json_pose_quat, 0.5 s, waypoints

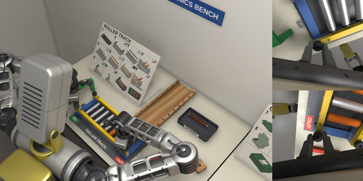R 296 -143 93, 0 0 -100, 96 28 0, 23. L 358 200 92, 0 0 -100, -73 -68 0, 23. Base. Camera -204 -545 1208, 55 37 -75, 57 -82 0
{"right": {"position": [0.296, -0.143, 0.093], "rotation": [0.001, -0.599, -0.801, -0.001], "gripper": 0.023}, "left": {"position": [0.358, 0.200, 0.092], "rotation": [0.001, -0.917, 0.399, 0.001], "gripper": 0.023}, "base": [0.000, 0.000, 0.000]}

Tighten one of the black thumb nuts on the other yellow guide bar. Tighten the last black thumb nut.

{"right": {"position": [0.296, -0.144, 0.093], "rotation": [0.001, -0.603, -0.798, -0.001], "gripper": 0.034}, "left": {"position": [0.358, 0.200, 0.093], "rotation": [0.001, -0.912, 0.411, 0.001], "gripper": 0.034}}
